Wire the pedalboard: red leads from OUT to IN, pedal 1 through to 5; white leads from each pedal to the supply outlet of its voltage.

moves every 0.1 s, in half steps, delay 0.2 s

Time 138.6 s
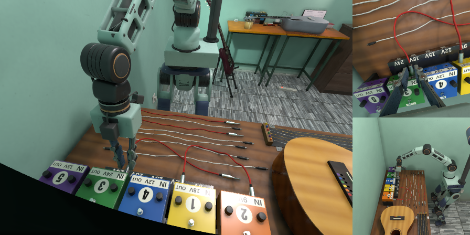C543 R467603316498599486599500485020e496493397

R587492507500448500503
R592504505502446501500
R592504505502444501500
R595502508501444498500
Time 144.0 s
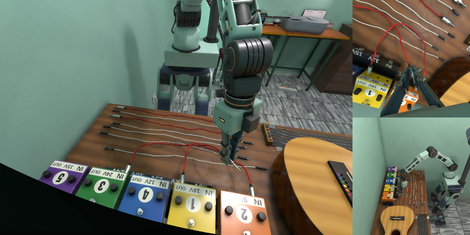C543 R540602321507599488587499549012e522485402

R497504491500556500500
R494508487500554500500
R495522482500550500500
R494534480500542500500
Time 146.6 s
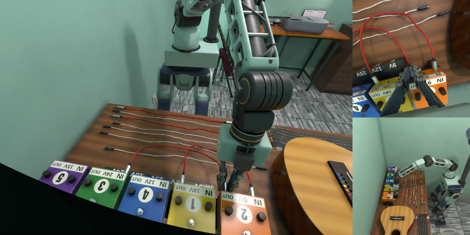C543 R536609302498599488598500483012e531504391

hold
hold
R498502492
R501502503
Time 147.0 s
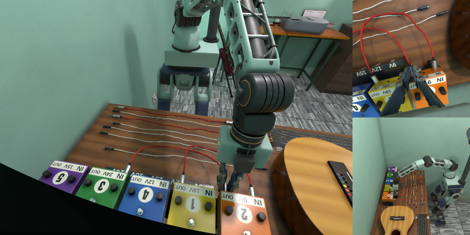C543 R536609302498599489598500483012e531507390

R501502506
R499500504499500502510
R499500504500500500508
hold
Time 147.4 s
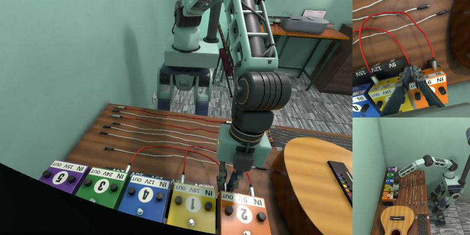C543 R536609302498599487599500483012e531504391

hold
hold
hold
R501500503
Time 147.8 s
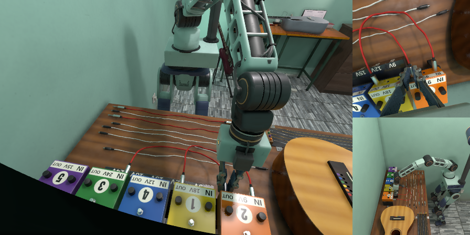C543 R536609302498599487599500483012e531504391

hold
R500498500
R501478503
R503458509500498500500
R509444527500488500500
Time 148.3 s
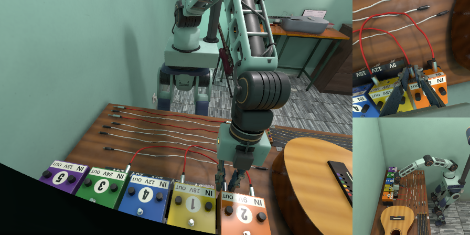C543 R536609303498599487599500483021e531503391

R513446547500474500500
R520466564500460500500
R524490576502450501503
R527502580502446501500
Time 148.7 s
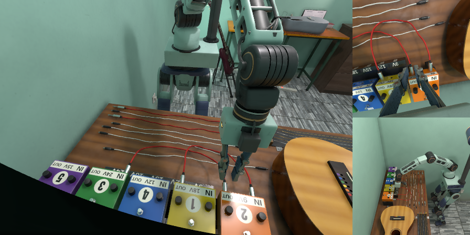C543 R538599308499599486600500493021e530493397

R525504579500448500500
R524504580500448500500
R527502580502446501500
R527502580502446501500
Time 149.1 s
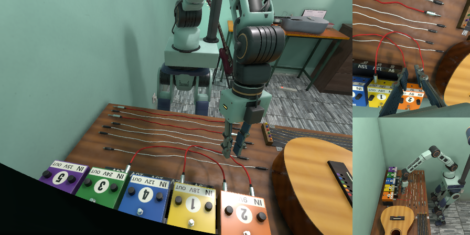C543 R543598325504599486595500532024e527480407

R528502581503446499500
R526502581503446499500
R526504581502446501500
R527510582502446501500
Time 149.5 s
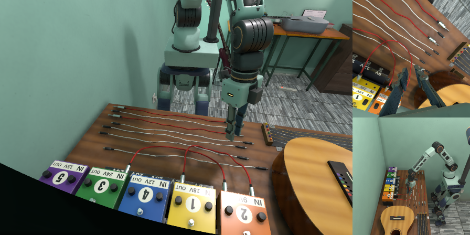C543 R549598343509599489574501567024e523472415

R529518579502446501500
R528540571503450499500
R528562559503458499500
R522574539503474499500
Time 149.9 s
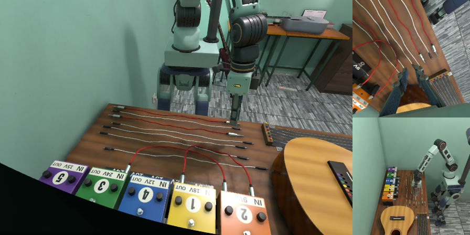C543 R555600361512599494540501592024e520468421

R518574519500486500500
R511556505
R506534502500498500500
R501518498
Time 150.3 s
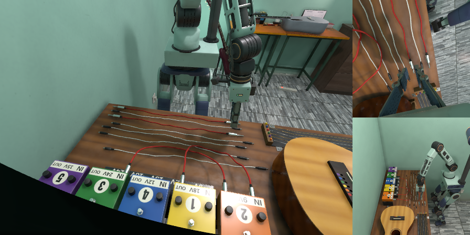C543 R560615370514599497519500598024e522473413

R501510498
R500504500
hold
hold
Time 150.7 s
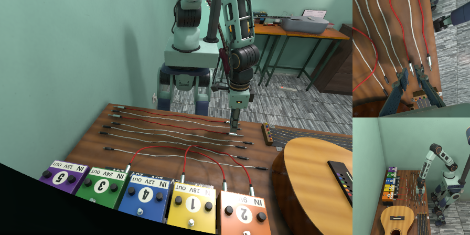C543 R560621371514599498518500598024e524477410

hold
R501514498
R504530498500502500500
R505538496
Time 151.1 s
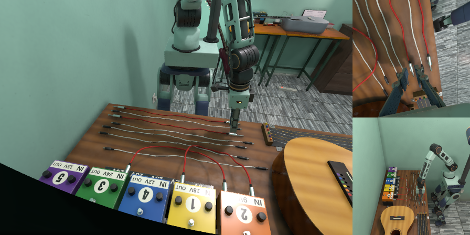C543 R560621371514599497518500598024e524477410

R504536498
R503528499
R503520499
R501514498
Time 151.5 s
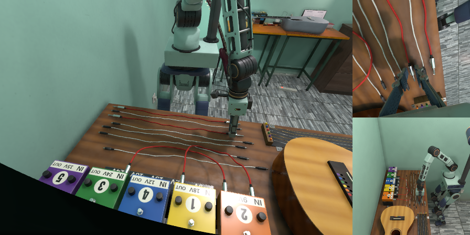C543 R561629370514599498519500598024e526482405

R501508498
R501508498500500500476
hold
hold
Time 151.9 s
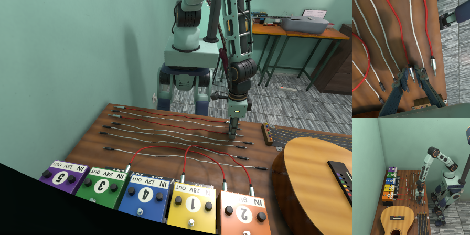C543 R561630370513599498519500598024e527483404

hold
hold
hold
hold
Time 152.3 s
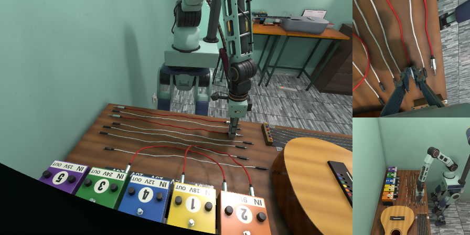C543 R562630370513599498519499598012e527484404

hold
R495482497498506499500
R492456495498514499500e496466531
R489438491500528500500
R490434486500544500500
R487438480500554500500
